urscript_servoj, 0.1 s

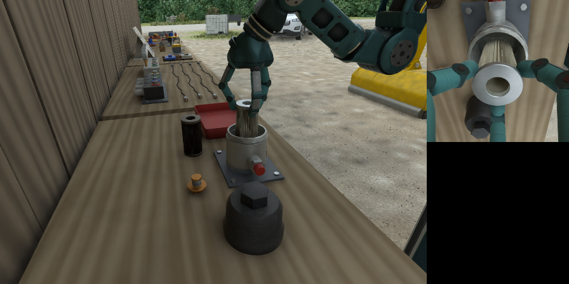R joints -53 5 119 -20 -89 -154, 328 268 167, 0 0 -100, -93 -36 0, 49, tips 0 -34 152, 28 16 152, -27 16 152. Torso joints 831. Base. Camera 13 728 364, 60 -65 -47, -74 -67 -3
servoj([-0.9274, 0.0937, 2.0775, -0.3463, -1.5512, -2.6875])
rq_move(171)
set_thumb([0.000, -0.034, 0.152])
set_index([0.028, 0.016, 0.152])
set_middle([-0.027, 0.016, 0.152])
set_torso([0.831])
set_base([0.000, 0.000, 0.0000])

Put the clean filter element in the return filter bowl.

servoj([-0.9275, 0.0721, 2.0334, -0.3475, -1.4907, -2.6651])
rq_move(197)
set_thumb([0.000, -0.025, 0.149])
set_index([0.007, 0.010, 0.145])
set_middle([-0.007, 0.012, 0.145])
set_base([0.000, 0.000, -0.0005])
